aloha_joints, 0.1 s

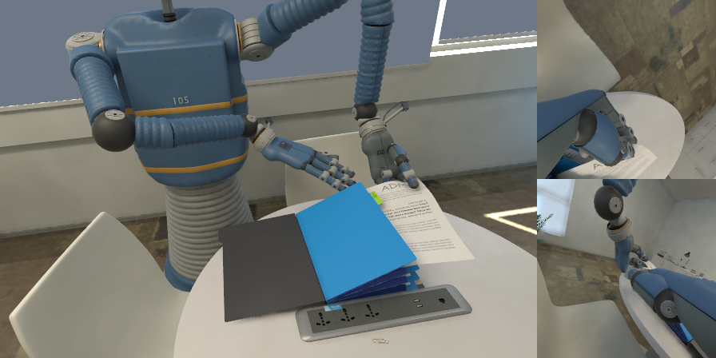R joints 72 -15 69 101 15 62 -85, 326 423 771, 4 30 -95, 64 72 25, 46, tips 92 165 119, 47 229 154, 8 245 163, -30 231 155. L joints 130 40 -35 124 135 -59 -12, 542 674 862, 100 -2 -3, 3 -19 98, 0, tips 26 -62 199, 42 -80 200, 11 -83 201, -19 -68 90. Torso joints 240. Camera 1268 176 1388, -85 9 -51, 14 99 -7
[2.267, 0.694, -0.611, 2.158, 2.357, -1.032, -0.210, 0.00, 0.026, -0.062, 0.199, 0.042, -0.080, 0.200, 0.011, -0.083, 0.201, -0.019, -0.068, 0.090, 1.261, -0.254, 1.207, 1.771, 0.269, 1.073, -1.479, 0.30, 0.092, 0.165, 0.119, 0.047, 0.229, 0.154, 0.008, 0.245, 0.163, -0.030, 0.231, 0.155, 0.240]

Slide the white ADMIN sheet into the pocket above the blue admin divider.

[2.250, 0.679, -0.582, 2.203, 2.421, -1.058, -0.256, 0.00, 0.028, -0.074, 0.195, 0.041, -0.076, 0.198, 0.010, -0.076, 0.197, -0.018, -0.068, 0.090, 1.259, -0.254, 1.208, 1.771, 0.268, 1.076, -1.476, 0.30, 0.092, 0.165, 0.119, 0.047, 0.229, 0.154, 0.008, 0.245, 0.163, -0.032, 0.233, 0.153, 0.240]
